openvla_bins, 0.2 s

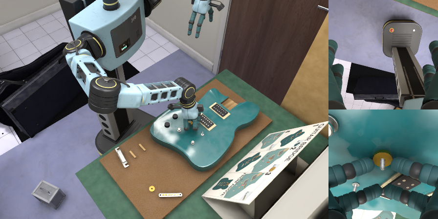R 131 61 1146, 27 63 73, 22 -78 59, 17, tips 19 -17 109, 19 16 109, -19 9 108, -19 -9 107. L 159 -368 1175, 2 61 79, -53 68 -50, 112, tips 19 66 131, 19 -66 131, -19 -66 131, -19 66 131. Base. Camera 1016, -3 -61 -80

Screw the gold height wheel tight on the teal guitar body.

126 123 132 126 80 62 37 128 129 128 128 127 127 128 133 129 128 124 128 128 128 128 128 128 128 255 128 128 128 128 128 128 128 128 128 128 128 128 128 128 128
